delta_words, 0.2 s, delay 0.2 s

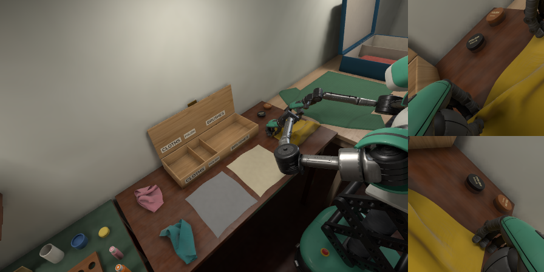R 450 876 1097, -3 100 2, -75 -4 66, 57, tips 15 11 124, 21 82 125, 4 83 125, -13 80 122, -28 82 110. L 302 877 962, 0 100 1, 49 1 -87, 0, tips 15 -45 122, 20 -58 125, 4 -55 124, -12 -52 122, -27 -54 109. Base. Camera 1692, -10 65 75, 99 15 0

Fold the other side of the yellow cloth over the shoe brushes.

R down 5 tipleft 1 close 33t501524497i500486499m500490499r500493500l500493500 L down 1 away 1 tipaway 0t502488495i499513495m500503499r500500500l500500500 B500500500
